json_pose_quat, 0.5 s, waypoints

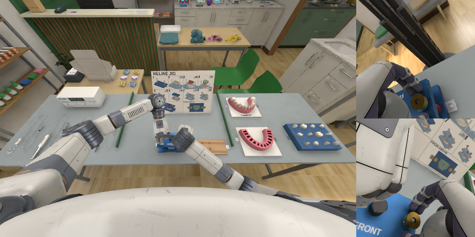R 430 -20 94, 0 0 -100, 99 -15 0, 36, tips 15 21 124, 24 72 125, 7 72 126, -10 41 64, -22 39 58. L 430 103 94, 0 0 -100, 98 19 0, 35, tips 15 -21 124, 24 -72 125, 7 -72 125, -10 -40 64, -21 -39 59. Base. Head 0 54. Camera 123 0 713, 58 0 -81, 0 -100 0
{"right": {"position": [0.430, -0.020, 0.094], "rotation": [0.001, -0.760, -0.650, 0.002], "gripper": 0.036, "thumb": [0.015, 0.021, 0.124], "index": [0.024, 0.072, 0.125], "middle": [0.007, 0.072, 0.126], "ring": [-0.010, 0.041, 0.064], "little": [-0.022, 0.039, 0.058]}, "left": {"position": [0.430, 0.103, 0.094], "rotation": [0.002, -0.638, -0.770, 0.001], "gripper": 0.035, "thumb": [0.015, -0.021, 0.124], "index": [0.024, -0.072, 0.125], "middle": [0.007, -0.072, 0.125], "ring": [-0.010, -0.040, 0.064], "little": [-0.021, -0.039, 0.059]}, "base": [0.000, 0.000, 0.000], "head": [0.002, 0.949]}

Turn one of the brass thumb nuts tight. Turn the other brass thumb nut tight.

{"right": {"position": [0.430, -0.021, 0.093], "rotation": [-0.001, -0.514, -0.858, 0.004], "ring": [-0.010, 0.041, 0.065], "little": [-0.021, 0.039, 0.059]}, "left": {"position": [0.429, 0.104, 0.093], "rotation": [0.002, -0.362, -0.932, -0.001], "gripper": 0.036, "thumb": [0.015, -0.022, 0.124], "index": [0.024, -0.073, 0.126], "ring": [-0.010, -0.040, 0.065]}}
